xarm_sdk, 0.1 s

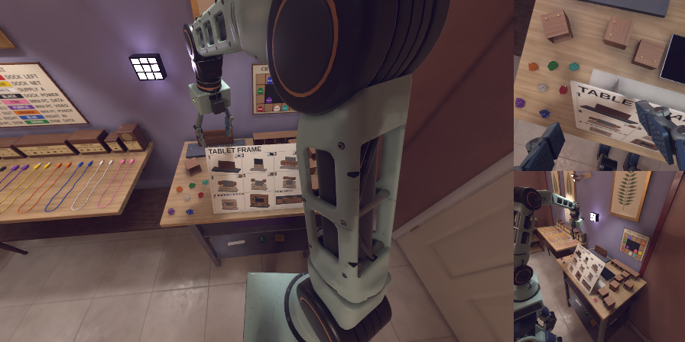R 488 295 345, 13 11 -99, 60 -80 -1, 86. Base. Camera -2 137 711, 67 2 -74, 3 -100 0
arm.set_servo_cartesian([488.0, 295.2, 345.4, -179.6, -9.8, 37.0])
arm.set_gripper_position(528)
base.move(0.0, 0.0, 0.0)

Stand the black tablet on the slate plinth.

arm.set_servo_cartesian([539.0, 294.6, 341.4, -180.0, -13.4, 47.6])
arm.set_gripper_position(497)
